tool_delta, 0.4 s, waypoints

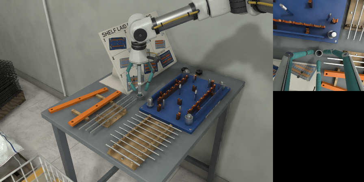R -3 597 920, 0 100 0, -88 0 -48, 41, tips 0 -27 199, 23 13 200, -24 14 200. Base. Camera 640, -2 55 84, 100 3 0

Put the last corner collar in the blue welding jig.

R501501526500500500499t500501500i500500499m500500500 B500500500
